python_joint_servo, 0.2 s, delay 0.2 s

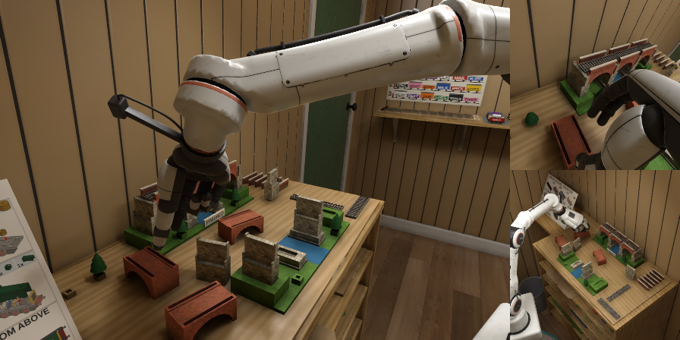R joints -51 22 82 -58 73 89, 576 466 131, 14 30 -94, 80 -59 -7, 61, tips 21 26 177, 34 109 179, 9 107 178, -14 57 94, -30 55 84. Torso joints 423. Base. Camera 72 667 417, 74 -59 -32, -62 -78 2
arm.servo_j([-0.898, 0.388, 1.437, -1.012, 1.275, 1.547])
arm.gripper.move(0.061)
arm.move_thumb(0.021, 0.026, 0.177)
arm.move_index(0.034, 0.109, 0.179)
arm.move_middle(0.009, 0.107, 0.178)
arm.move_ring(-0.014, 0.057, 0.094)
arm.move_little(-0.030, 0.055, 0.084)
torso.move(0.423)
base.move(0.000, 0.000, 0.000)

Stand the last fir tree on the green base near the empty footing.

arm.servo_j([-0.855, 0.662, 1.026, -0.914, 1.271, 0.956])
arm.gripper.move(0.043)
arm.move_thumb(0.021, 0.034, 0.177)
arm.move_index(0.034, 0.096, 0.179)
arm.move_middle(0.009, 0.097, 0.178)
